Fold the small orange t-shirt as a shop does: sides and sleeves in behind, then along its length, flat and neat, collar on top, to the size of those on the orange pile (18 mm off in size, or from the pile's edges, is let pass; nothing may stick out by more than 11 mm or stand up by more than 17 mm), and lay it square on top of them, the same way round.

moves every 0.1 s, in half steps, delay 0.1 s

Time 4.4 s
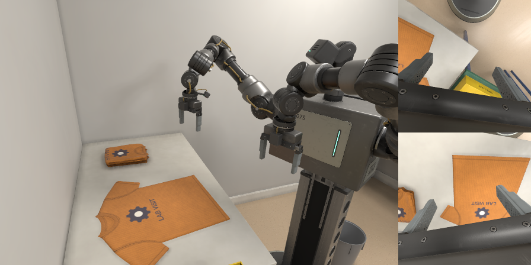C522 R491603517500600500565500424110e521521570 L567602431500600500565500424110e596518377

hold
B500500498
B500500492
B500500484
B500500475
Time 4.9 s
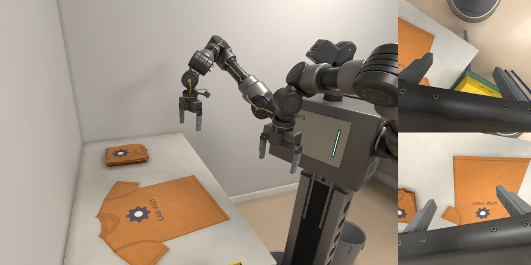C522 R492603518500600500564500423110e521521571 L566602432500600500564500423110e595518378

R500500504 B500500467
B500500459
B500500453
B500500446
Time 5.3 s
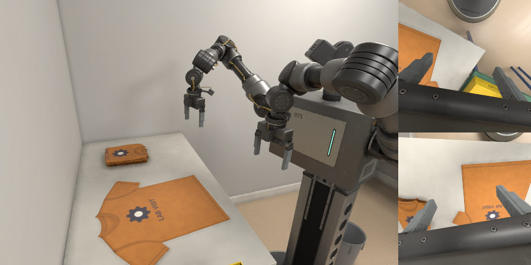C522 R497603533500600500555500417110e530521581 L562602439500600500555500417110e586518381

L501500502 B500500440
R503500501 B500500435
B500500430
B500500424
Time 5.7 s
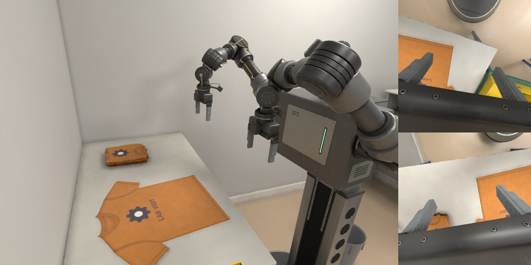C522 R509603556500600500540500408110e550521597 L556602452500600500540500408110e570518391

B500500421
B500500417
B500500417
B500500414
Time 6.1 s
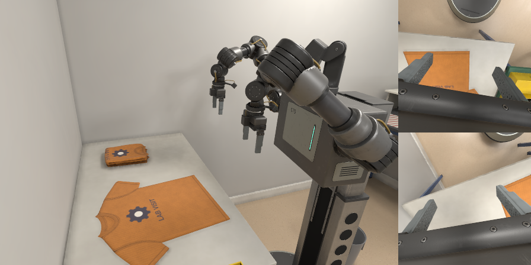C522 R531603582500600500517500401110e579521612 L552602471500600500517500401110e552518407

R503498501 B500500414
B500500415
B500500415
B500500416
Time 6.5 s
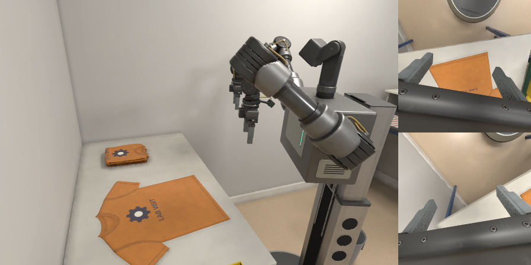C522 R560603604500600500492500400110e615522621 L553602490500600500492500400110e537518429

R499500498 B500500419
B500500422
B500500428
B500500432
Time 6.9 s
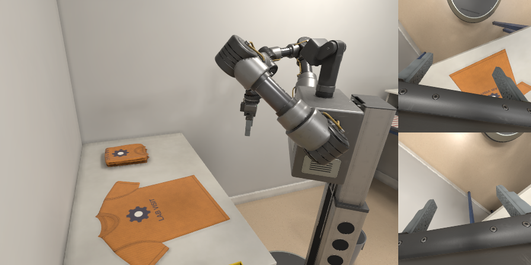C522 R592603617500600500469500405110e649522621 L558602508500600500469500405110e528518452

B500500438
B500500443
B500500451
R497500499 B500500457
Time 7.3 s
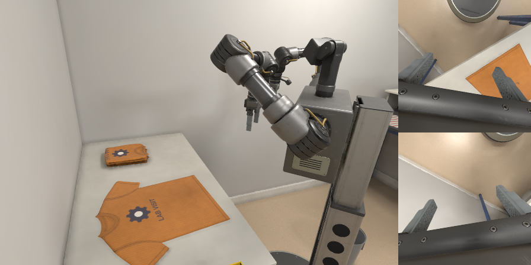C522 R617603622500600500453500412110e675522615 L565602521500600500453500412110e525518472

B500500465
B500500473
R497498499 B500500481
B500500488
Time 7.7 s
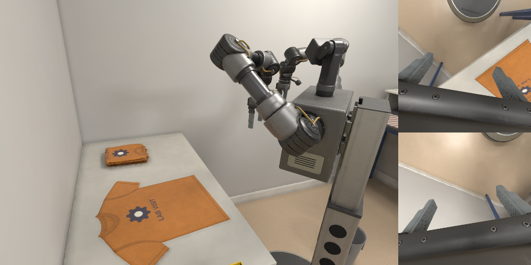C522 R631603622500600500444500417110e690521609 L569602527500600500444500417110e525518483

L496500497
hold
hold
R499500498
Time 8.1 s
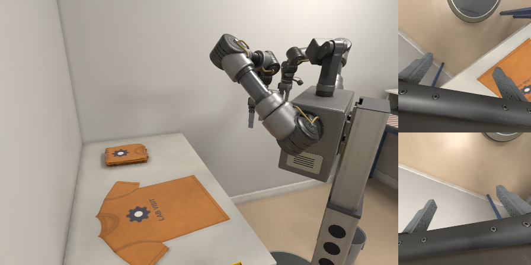C522 R633603622500600500443500418110e692521608 L569602528500600500443500418110e525518485

hold
hold
hold
hold
B502500500
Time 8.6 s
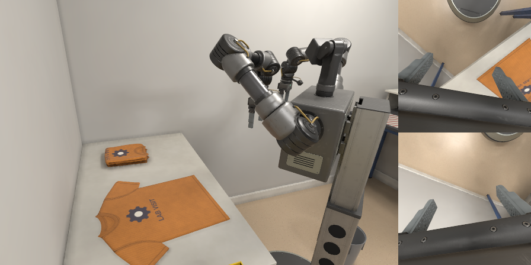C522 R633603622500600500443500418110e692521608 L569602527500600500443500418110e525518485

B508500500
B519500500
B531500500
B542500500
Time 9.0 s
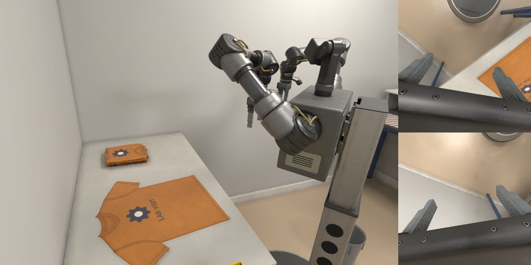C522 R630602624499600500443500418110e689521610 L567601529500600500443500418110e522518487

B551500500
B559500500
B563500500
B567500500
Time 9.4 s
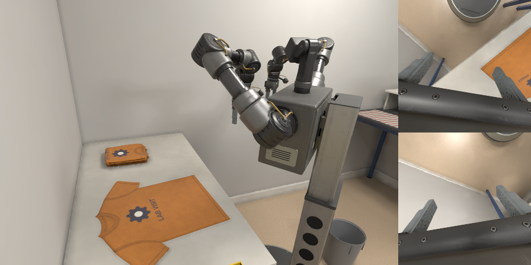C522 R613603636500600500443500418110e672521622 L550602541500600500443500418110e505518499

B569500500
B568500500
B564500500
B559500500
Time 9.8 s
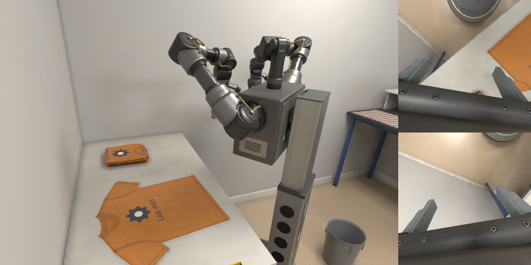C522 R589603652500600500443500418110e649521638 L526602558500600500443500418110e482518515

B552500500
B544500500
B534500500
B524500500
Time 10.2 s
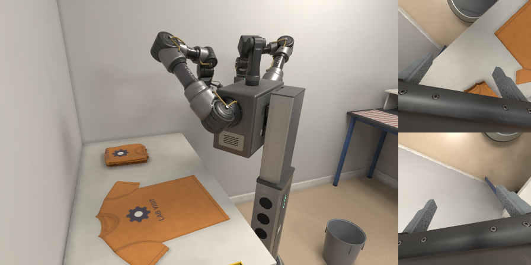C522 R570603665500600500443500418110e630521651 L507602571500600500443500418110e463518528

B511500500
B503500504
B499500513
B499500527
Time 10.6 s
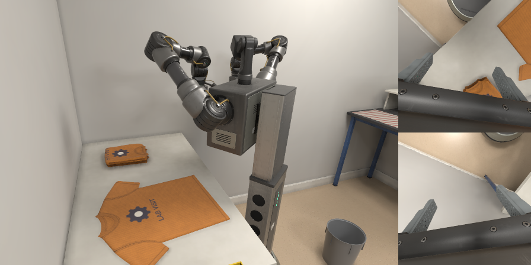C522 R564603669500600500443500418110e624521655 L502602574500600500443500418110e458518531

R496500500 B500500541
L491502500 B501500552
R491500500 B500500561
R496498497 L498500496 B500500569
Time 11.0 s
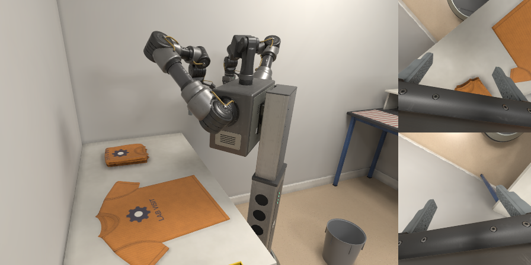C522 R549603668500600500452500412110e610521660 L497602567500600500452500412110e458518520

B500500574
B500500577
B500500579
B500500579
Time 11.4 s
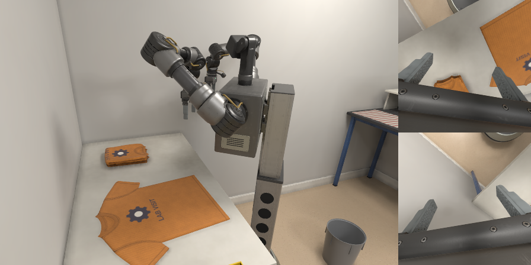C522 R519603662500600500472500404110e580521667 L490602552500600500472500404110e461518498

R499500498 B500500573
B500500569
B500500561
B500500551
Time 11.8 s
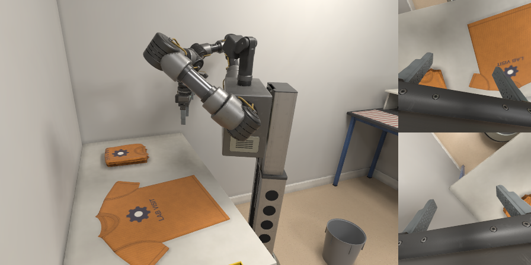C522 R489603648500600500494500400110e548521667 L485602535500600500494500400110e469518476

R501500502 B500500540
R502500504 B500500529
R504500503 B500500515
R504500503 L502500504
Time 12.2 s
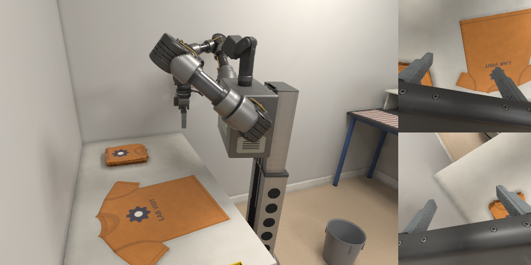C522 R474603638500600500507500400110e530521664 L484602525500600500506500400110e476518464

R504500503
hold
hold
hold
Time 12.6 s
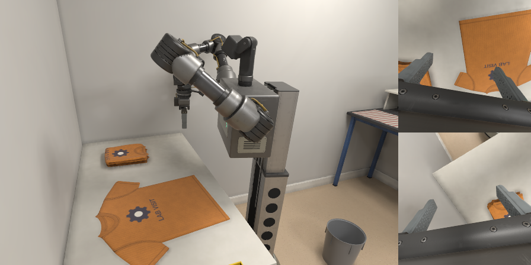C522 R474603638500600500507500400110e529521664 L485602525500600500507500400110e476518464

hold
hold
hold
B500500501
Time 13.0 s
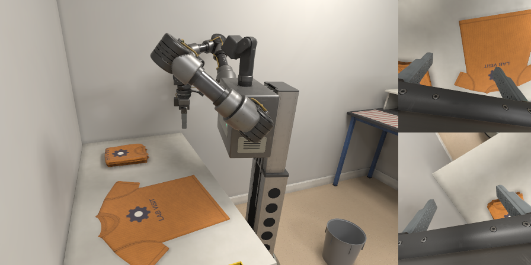C522 R474603638500600500507500400110e529521664 L484602524500600500507500400110e476518464

B500500508
B500500522
B500500539
R497498495 B500500552
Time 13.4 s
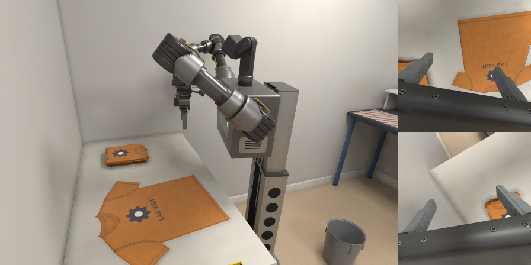C522 R470603634500600500511500401110e526521663 L485602522500600500511500401110e478518462

L499500494 B500500563
B500500570
R499500498 B500500574
B500500573
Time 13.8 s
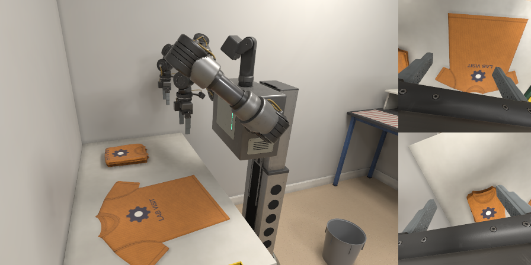C522 R450603614500600500530500404110e502521654 L486602506500600500530500404110e490518447

B500500569
B500500559
B500500548
B500500535
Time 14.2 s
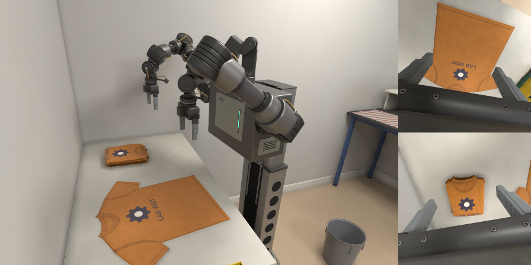C522 R435603591500600500547500412110e477521639 L491602491500600500547500412110e507518434

R502500504 B500500520
R502500504 L499500503
R503500505
L499500503
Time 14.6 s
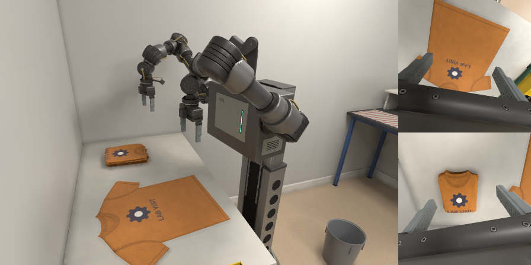C522 R432603584500600500552500414110e469521633 L493602488500600500552500414110e513518430

hold
hold
hold
L495504491500484500460
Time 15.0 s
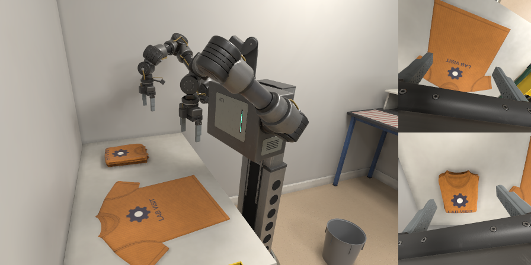C522 R432603585500600500552500414110e470521633 L493602488500600500552500414110e513518431

L491508484500468500460
L488512479500458500460e508496489
L488514475500456500460e513490491
L487514473500456500462
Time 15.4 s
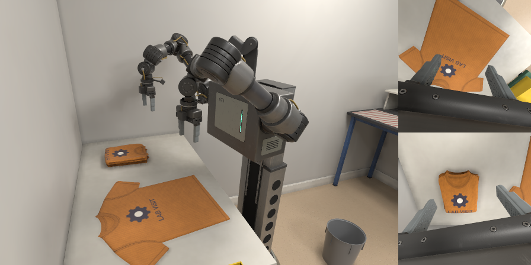C522 R432603585500600500552500414110e470521633 L491604485500600500568500427075e513519429

L487514473500458500500
L484514470500458500500
L483516468500458500500
L484518467500458500500
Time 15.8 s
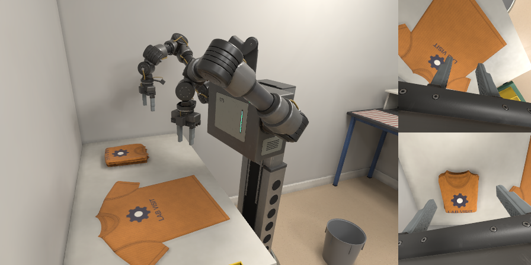C522 R432603585500600500552500414110e470521633 L488606480500600500587500450044e514519426

L483520466500456500500
L481518465500458500500
L479520461500458500500
L480522459498458501500
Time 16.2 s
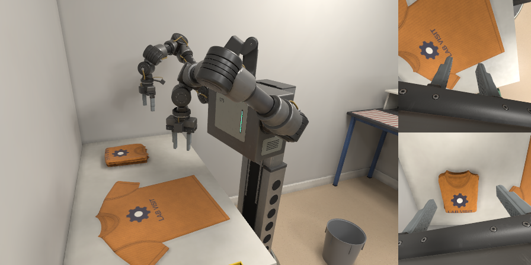C522 R432603585500600500552500414110e470521633 L484610473501600500597499477044e513524421

L480522459498456501500
L480522459500458500500e505512479
L477522458500458500500e510498485
L476522456501458502500e508500486
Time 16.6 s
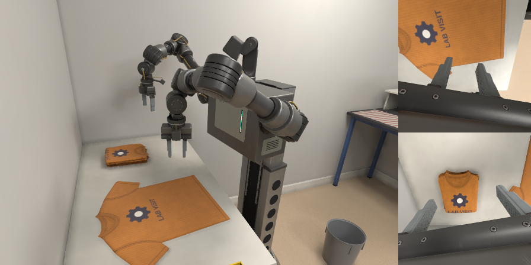C522 R432603585500600500552500414110e470521633 L480615465501600500600499506044e513527416

L476522456499456503500
L478524455500456500500
L477526453500458500500
L476526452500458500500
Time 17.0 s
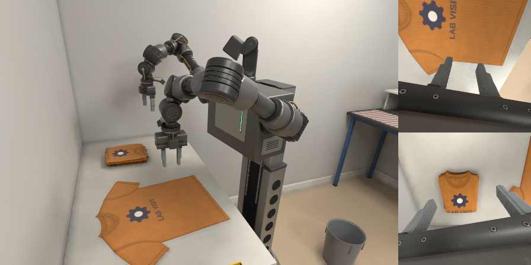C522 R432603585500600500552500414110e470521633 L476619456500600500594499535044e514529412

L474526453498458501500
L475526454500458500500
L475526454500458500500
L476526452500458500500
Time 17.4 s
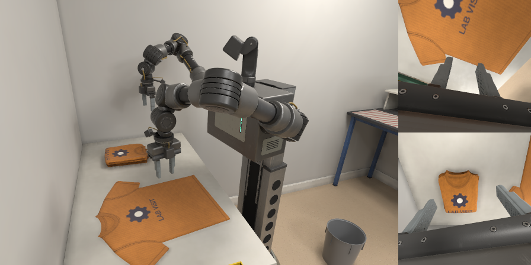C522 R432603585500600500552500414110e470521633 L470624447500600501580499560044e514535408

L475524450498458501500
L476524452498458501500
L474526453500456500500
L475526454500456500500
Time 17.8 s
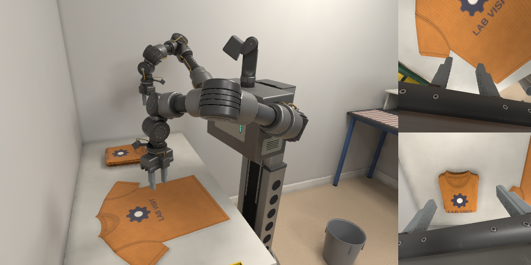C522 R432603585500600500552500414110e470521633 L465629438500600500559500581044e513540404

L475526454500458500500
L477524453498458501500
L477524453498458501500
L478522455498458501500
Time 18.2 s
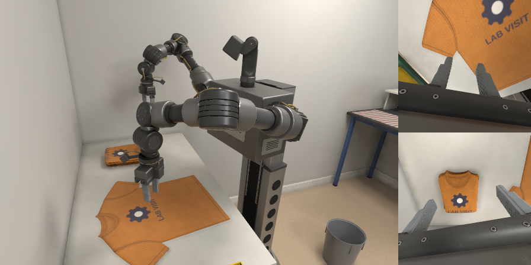C522 R432603585500600500552500414110e470521633 L460634429500600500533500594044e512546402

L477524458501458502500
L478522460501458502500
L480524459500456500500
L478520460498458501500
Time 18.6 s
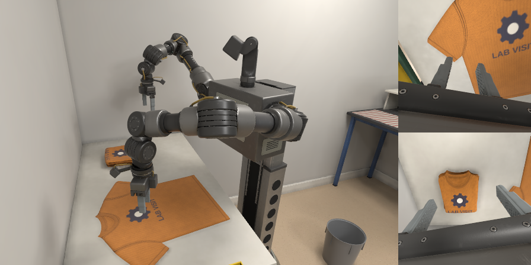C522 R432603585500600500552500414110e470521633 L456639420500600501504499600044e512551401

L479522461498458501500
L480518463500458500500
L483520466500458500500e490512508
L483518466500458500500e491502512
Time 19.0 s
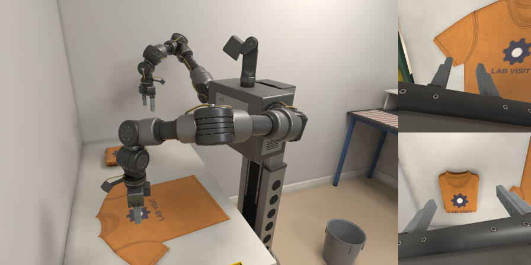C522 R432603585500600500552500414110e470521633 L452643413500600501475499597044e510556401

L483516468498458501500
L484514470498458501500
L485514472500456500500
L486514471500456500500
